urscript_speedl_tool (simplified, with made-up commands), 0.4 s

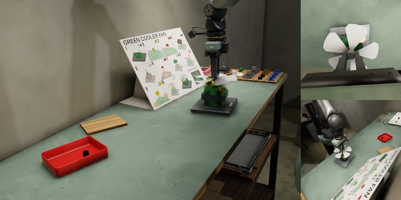R 219 272 1043, 0 100 0, 43 0 90, 20. Base. Camera 404, -2 33 95, 100 7 0

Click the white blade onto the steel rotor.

speedl(in_tool([0.000, 0.000, 0.021, 0.00, 0.00, 0.00]), a=5)
rq_move(255)
set_base([0.000, 0.000, 0.000])
